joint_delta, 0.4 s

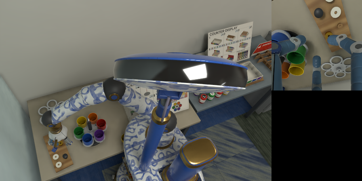R joints -62 41 14 88 -12 54 41, 229 492 155, 1 -1 -100, 78 63 -1, 47, tips 0 -31 147, 27 16 147, -27 16 146. Torso joints 582. Base. Camera -315 391 1298, 51 -28 -82, -39 -92 7

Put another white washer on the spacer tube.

R443660482350489481541501t500500499i500501500m500500500 B500500500
